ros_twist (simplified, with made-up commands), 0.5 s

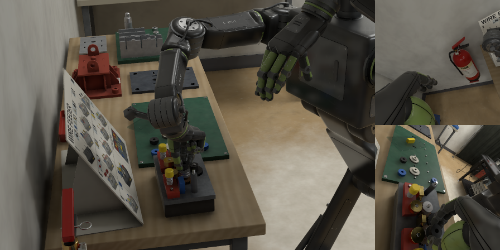R 468 -84 969, -1 1 -100, -83 -56 0, 18, tips 16 31 124, 23 63 125, 7 64 125, -9 40 58, -21 41 52. L 403 212 1278, 0 0 -100, -100 0 0, 96, tips 15 12 123, 21 -106 124, 4 -106 125, -13 -107 122, -28 -104 102. Base. Camera 1109 1028 1766, -45 -76 -47, -85 53 -4

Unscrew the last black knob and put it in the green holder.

right_twist: {linear: {x: 0.002, y: 0.004, z: 0.001}, angular: {x: 0.00, y: 0.00, z: 2.17}}
right_gripper: {position: 0.003}
right_thumb: {thumb_x: 0.000, thumb_y: 0.008, thumb_z: -0.004}
right_index: {index_x: -0.001, index_y: -0.002, index_z: -0.001}
right_middle: {middle_x: 0.000, middle_y: -0.005, middle_z: -0.002}
right_ring: {ring_x: -0.002, ring_y: 0.003, ring_z: -0.003}
right_little: {little_x: 0.000, little_y: 0.000, little_z: 0.000}
left_twist: {linear: {x: 0.000, y: 0.000, z: 0.000}, angular: {x: 0.00, y: 0.00, z: 0.00}}
left_gripper: {position: 0.096}
left_thumb: {thumb_x: 0.000, thumb_y: 0.000, thumb_z: 0.000}
left_index: {index_x: 0.000, index_y: 0.000, index_z: 0.000}
left_middle: {middle_x: 0.000, middle_y: 0.000, middle_z: 0.000}
left_ring: {ring_x: 0.000, ring_y: 0.000, ring_z: 0.000}
left_little: {little_x: 0.000, little_y: 0.000, little_z: 0.000}
cmd_vel: {linear: {x: 0.000, y: 0.000}, angular: {z: 0.000}}
